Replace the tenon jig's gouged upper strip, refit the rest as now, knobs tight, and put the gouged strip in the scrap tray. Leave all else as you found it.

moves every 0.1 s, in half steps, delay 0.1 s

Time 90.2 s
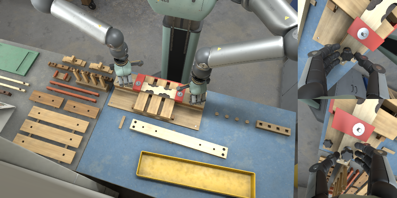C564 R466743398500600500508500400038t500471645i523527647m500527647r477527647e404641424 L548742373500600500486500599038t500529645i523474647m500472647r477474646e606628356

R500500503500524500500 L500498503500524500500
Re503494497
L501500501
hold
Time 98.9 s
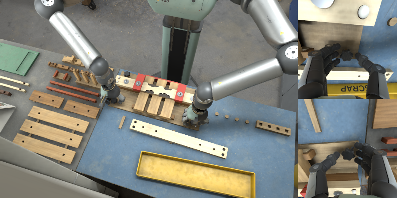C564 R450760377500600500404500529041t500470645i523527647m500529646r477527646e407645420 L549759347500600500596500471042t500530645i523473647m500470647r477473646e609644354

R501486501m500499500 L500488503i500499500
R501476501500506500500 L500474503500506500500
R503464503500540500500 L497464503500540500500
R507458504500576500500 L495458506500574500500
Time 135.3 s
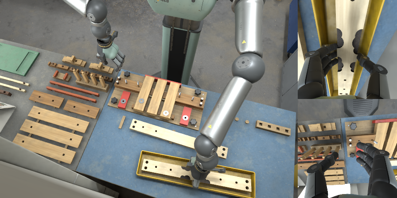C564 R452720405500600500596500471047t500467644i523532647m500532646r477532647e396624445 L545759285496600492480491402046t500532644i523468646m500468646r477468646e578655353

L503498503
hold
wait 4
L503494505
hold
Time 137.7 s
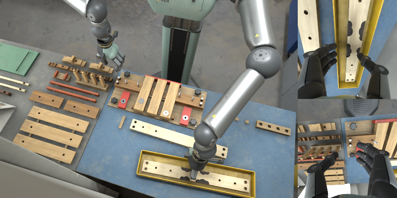C564 R452720405500600500596500471047t500467644i523532647m500532646r477532647e396624445 L541749294497600493478493403053t500536645i523465646m500465646r477465647e586645352

L468498584505506497500
L468498584505508497500
L468498581505508497500
L469500577506506500500
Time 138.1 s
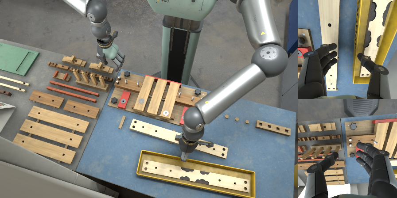C564 R452720405500600500596500471047t500467644i523532647m500532646r477532647e396624445 L534749312499600497473497404053t500536645i523465646m500465647r477465647e589643352

L476500559506504500500
L487500539e490496499
L494498519501502499500
L499498507
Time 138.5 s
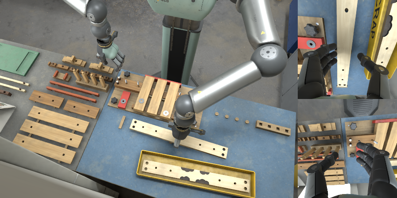C564 R452720405500600500596500471047t500467644i523532647m500532646r477532647e396624445 L528749325500600500470500405053t500536645i523465646m500465647r477465647e589643352

hold
hold
R503498503
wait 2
L503500500
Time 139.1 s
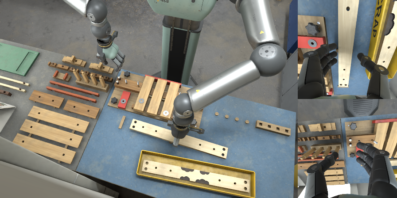C564 R452720405500600500596500471047t500467644i523532647m500532646r477532647e396624445 L528749326500600500469500405053t500536645i523465646m500465647r477465647e588642352

hold
hold
hold
L503502503500500503500t500503501i500498501m500498500r500498500
L504510504
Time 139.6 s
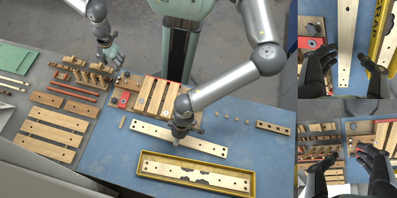C564 R452720405500600500596500471047t500467644i523532647m500532646r477532647e396624445 L528749326500600500469500405053t500536645i523465646m500465647r477465647e588642352

L506522505500500503500t500503500
L506532505500498503500
L507540504500498503500m500499500
L506544503500500503500
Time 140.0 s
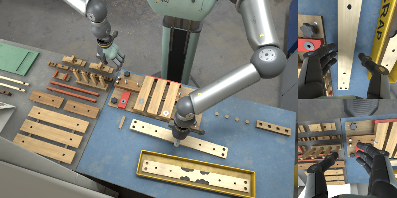C564 R452720405500600500596500471047t500467644i523532647m500532646r477532647e396624445 L529755326498600500470500405057t500539645i523463647m500464647r477464647e589645352

L503536503
L500522503
L500510503
L501504501
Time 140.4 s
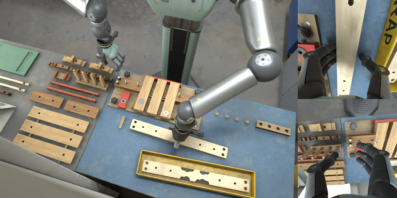C564 R452720405500600500596500471047t500467644i523532647m500532646r477532647e396624445 L529762326497600501469500405058t500539645i523463647m500463647r477463647e589650352

hold
L501500501
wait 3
Lt500497500i500504500m500504500r500504500
Lt500493500i500505500m500505500r500505500
Lt500490500i500505500m500505500r500505500
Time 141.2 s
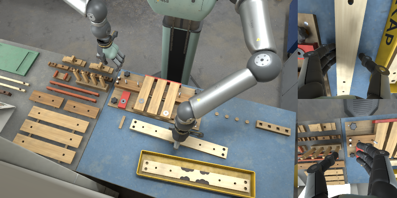C564 R452720405500600500596500471047t500467644i523532647m500532646r477532647e396624445 L529763326497600501469500405057t500539645i523463647m500464647r477464647e588651352

Lt500495500i500506500m500499500r500499500
Lt500501500i500506500
Lt500495499i500504499m500504499r500504499
Lt500484496i500509497m500510498r500510498
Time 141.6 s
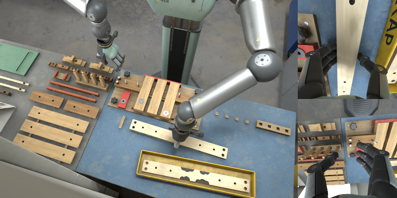C564 R452720405500600500596500471047t500467644i523532647m500532646r477532647e396624445 L529763326497600501469500405051t500534645i523467647m500465647r477465647e588651352

Lt500473492i500513496m500515497r500516497
L503496503t500472491i500514496m500514497
L503494503i500515497m500514497r500515497
L501486501
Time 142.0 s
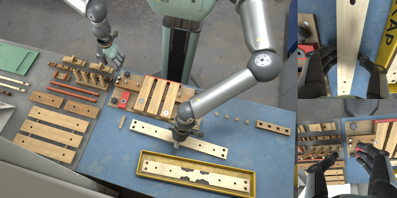C564 R452720405500600500596500471047t500467644i523532647m500532646r477532647e396624445 L529763326497600501469500405046t500532645i523468646m500468646r477468646e589651352

L501476501
L501458501
L501434501
L503420503
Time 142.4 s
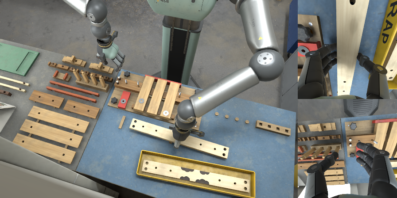C564 R452720405500600500596500471047t500467644i523532647m500532646r477532647e396624445 L529758326497600501469500405046t500532645i523468647m500468646r477468646e590648352

L503418503
L500430503
L501452501
L501472501e496480502
